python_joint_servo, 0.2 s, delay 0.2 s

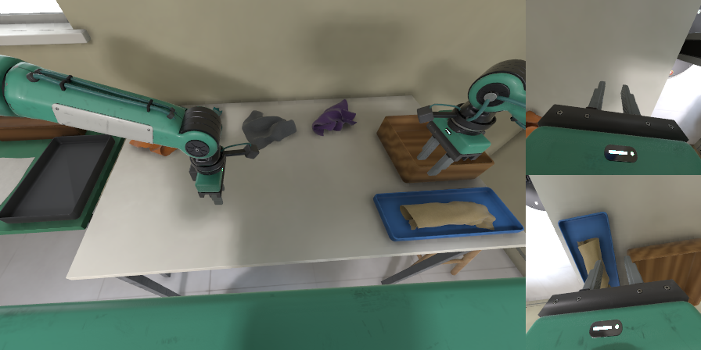R joints 103 81 -103 119 -88 89 -55, 461 -437 152, 0 0 -100, 100 3 0, 41. L joints 106 31 -115 125 92 -69 -2, 432 92 95, 0 0 -100, -100 5 0, 31. Torso joints 570. Head -3 53. Camera 128 -6 573, 60 -3 -80, -5 -100 0
right.servo_j([1.806, 1.417, -1.793, 2.068, -1.541, 1.561, -0.955])
right.gripper.move(0.041)
left.servo_j([1.845, 0.538, -2.005, 2.175, 1.601, -1.198, -0.038])
left.gripper.move(0.031)
torso.move(0.570)
head.move(-0.050, 0.923)

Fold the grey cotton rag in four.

right.servo_j([1.848, 1.323, -1.857, 2.049, -1.525, 1.523, -0.887])
left.servo_j([1.805, 0.457, -1.966, 1.948, 1.664, -1.226, -0.227])
left.gripper.move(0.034)
